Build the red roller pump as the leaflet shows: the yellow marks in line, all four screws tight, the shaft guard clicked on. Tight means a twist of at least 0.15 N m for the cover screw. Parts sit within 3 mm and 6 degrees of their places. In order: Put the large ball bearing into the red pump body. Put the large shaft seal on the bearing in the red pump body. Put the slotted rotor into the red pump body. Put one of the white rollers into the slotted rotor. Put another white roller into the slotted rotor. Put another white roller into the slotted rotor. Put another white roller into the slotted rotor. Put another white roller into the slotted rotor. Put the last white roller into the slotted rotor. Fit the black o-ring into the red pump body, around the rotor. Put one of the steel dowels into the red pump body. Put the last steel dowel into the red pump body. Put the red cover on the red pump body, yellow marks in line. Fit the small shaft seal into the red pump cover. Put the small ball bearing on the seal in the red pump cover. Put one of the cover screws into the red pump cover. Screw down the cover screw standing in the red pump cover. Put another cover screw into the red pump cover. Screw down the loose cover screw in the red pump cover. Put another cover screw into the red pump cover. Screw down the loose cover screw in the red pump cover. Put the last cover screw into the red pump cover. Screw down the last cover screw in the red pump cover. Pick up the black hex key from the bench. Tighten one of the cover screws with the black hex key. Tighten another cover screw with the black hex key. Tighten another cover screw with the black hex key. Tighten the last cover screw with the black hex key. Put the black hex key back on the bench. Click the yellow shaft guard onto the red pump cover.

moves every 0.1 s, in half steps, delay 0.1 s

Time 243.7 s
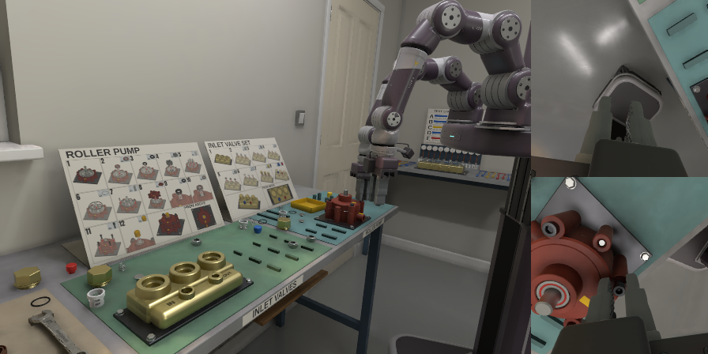C511 R593572534499600500596501529016e625453546 L582556469500600501486499599019e610434472

hold
R506502491
R509504481
R515502486
R514500498
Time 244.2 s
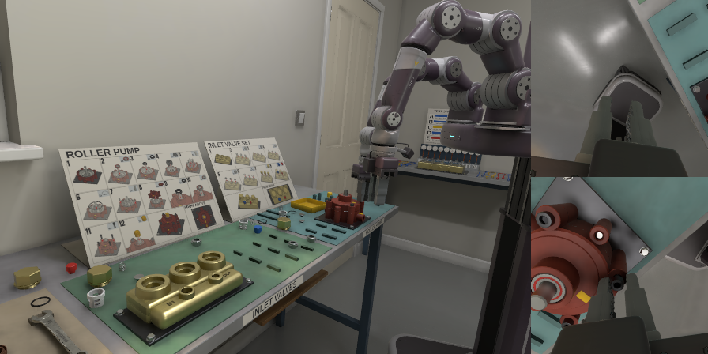C511 R594572532499600500596501529016e626454544 L582556469500600501486499599019e610434472

R506498527
R496500548500500500500
R487500540
R484498511
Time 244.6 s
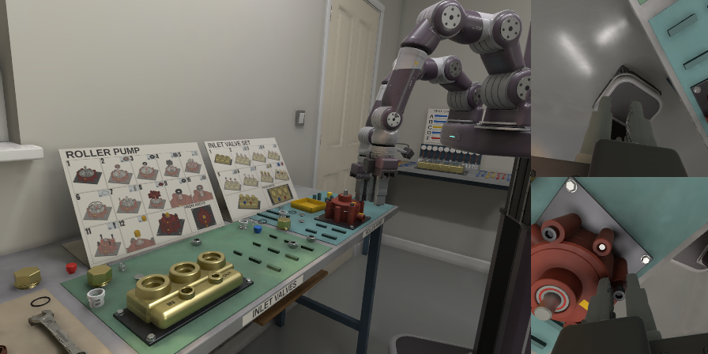C511 R593572535498600500596502530017e625453547 L581556468500600501486499599019e610434472

R494498475
R510498453
R520498463
R522498492
